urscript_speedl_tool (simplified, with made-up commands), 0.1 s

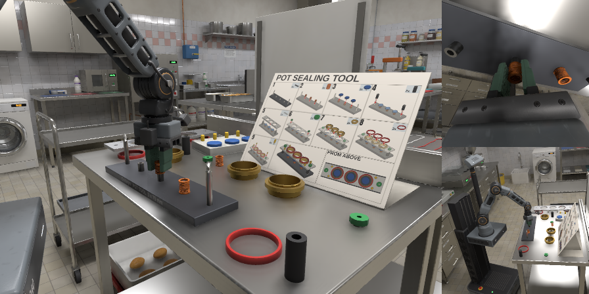R -148 212 682, 0 100 -1, 93 0 -36, 23. Base. Camera 273, 0 24 97, 100 1 0

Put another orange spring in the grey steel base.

speedl(in_tool([0.000, -0.001, 0.022, 0.00, 0.00, 0.00]), a=5)
rq_move(221)
set_base([0.000, 0.000, 0.00])
